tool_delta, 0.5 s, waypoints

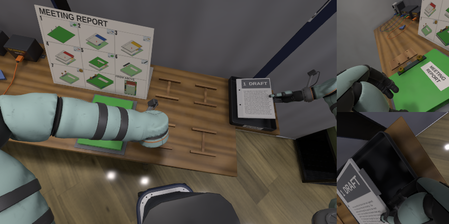R 537 589 373, -98 18 4, 18 98 9, 0, tips 14 33 105, 18 44 105, 5 44 106. L -91 542 178, 0 98 21, 100 0 0, 31, tips 13 -17 104, 18 -61 106, 3 -61 105. Base. Camera 679, 11 90 42, 99 -12 0

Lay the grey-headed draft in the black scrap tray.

R503507524481499501501t503536479i498479488m500487493 L500500500500500500501t500500500i500500500m500500500 B500500500
